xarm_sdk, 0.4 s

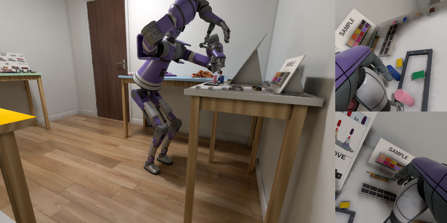R 562 -204 1076, 0 0 -100, 100 0 0, 96, tips 15 -12 123, 21 106 124, 4 106 125, -13 107 122. L 522 -57 928, 0 0 -100, -79 61 0, 29, tips 15 -17 124, 15 -77 125, 6 -44 74, -10 -40 66. Base. Camera 910 -1029 929, -60 76 -26, 78 62 2
right.set_servo_cartesian([562.1, -203.7, 1075.9, -179.9, 0.1, 90.0])
right.set_gripper_position(850)
right.move_thumb(14.9, -12.0, 123.1)
right.move_index(21.1, 105.6, 124.2)
right.move_middle(3.9, 106.3, 125.3)
right.move_ring(-12.5, 106.7, 121.6)
left.set_servo_cartesian([521.7, -57.2, 928.2, 180.0, -0.2, -127.9])
left.set_gripper_position(253)
left.move_thumb(14.8, -16.9, 124.4)
left.move_index(15.3, -77.4, 125.2)
left.move_middle(6.2, -43.7, 73.9)
left.move_ring(-10.3, -40.4, 65.9)
base.move(0.0, 0.0, 0.0)

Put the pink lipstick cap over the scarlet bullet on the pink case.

right.set_servo_cartesian([562.1, -203.7, 1075.8, -179.9, 0.1, 90.0])
left.set_servo_cartesian([521.0, -56.6, 896.4, 180.0, -0.2, -127.4])
left.set_gripper_position(151)
left.move_thumb(14.9, -25.3, 124.4)
left.move_index(15.4, -69.8, 125.2)
left.move_middle(6.2, -43.7, 74.0)
left.move_ring(-10.3, -40.4, 66.0)
base.move(0.1, 0.0, 0.0)
